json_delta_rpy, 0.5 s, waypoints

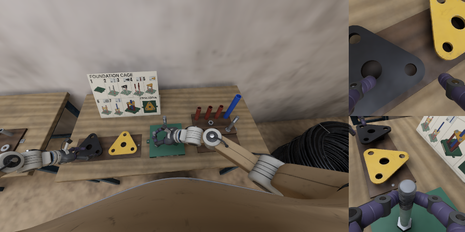R 374 70 150, 35 74 -58, 90 -43 0, 13, tips 0 -15 144, 0 14 145. L 342 443 71, 39 -36 -85, -50 -86 14, 80, tips 0 49 146, 0 -48 147. Base. Head -5 57. Camera 84 -3 774, 54 -5 -84, -9 -100 0

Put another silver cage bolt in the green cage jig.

{"right": {"position": {"x": -0.2, "y": 0.2, "z": -9.9}, "grip": 0.00, "thumb": {"thumb_x": 0.0, "thumb_y": 25.8, "thumb_z": -13.8}, "index": {"index_x": 0.0, "index_y": -36.8, "index_z": -22.1}}, "left": {"position": {"x": 0.1, "y": 0.2, "z": -0.1}, "grip": 0.64, "thumb": {"thumb_x": 0.0, "thumb_y": 0.2, "thumb_z": -0.8}, "index": {"index_x": 0.0, "index_y": 0.1, "index_z": 0.2}}, "base": {"forward": 0.1, "left": 0.0, "turn_left": 0.0}, "head": {"pan": 0.0, "tilt": -0.1}}
